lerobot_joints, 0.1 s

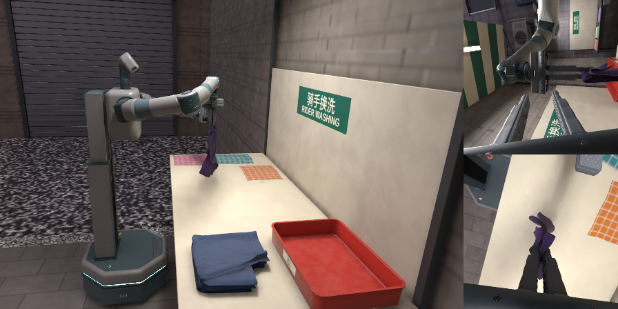R joints 105 42 -84 108 -75 101 -32, 557 -209 370, 0 0 -100, 98 18 0, 8. L joints 71 41 -81 117 58 18 116, 564 -60 457, 16 -93 34, -6 -35 -93, 44. Torso joints 752. Base. Camera 282 -2088 775, 20 94 -29, 98 -20 4
{"right_j1.pos": 104.8, "right_j2.pos": 41.7, "right_j3.pos": -84.3, "right_j4.pos": 107.6, "right_j5.pos": -74.6, "right_j6.pos": 101.4, "right_j7.pos": -32.2, "right_grip.pos": 7, "left_j1.pos": 71.3, "left_j2.pos": 40.8, "left_j3.pos": -81.1, "left_j4.pos": 116.9, "left_j5.pos": 57.9, "left_j6.pos": 17.8, "left_j7.pos": 115.6, "left_grip.pos": 35, "t1.pos": 751.7, "forward.pos": 0.0, "left.pos": 0.0, "turn_left.pos": 0.0}

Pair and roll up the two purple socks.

{"right_j1.pos": 104.7, "right_j2.pos": 41.7, "right_j3.pos": -84.3, "right_j4.pos": 107.6, "right_j5.pos": -74.7, "right_j6.pos": 101.3, "right_j7.pos": -32.2, "right_grip.pos": 7, "left_j1.pos": 69.2, "left_j2.pos": 40.0, "left_j3.pos": -80.6, "left_j4.pos": 118.0, "left_j5.pos": 73.4, "left_j6.pos": 11.3, "left_j7.pos": 122.3, "left_grip.pos": 35, "t1.pos": 752.3, "forward.pos": 0.0, "left.pos": 0.0, "turn_left.pos": 0.0}
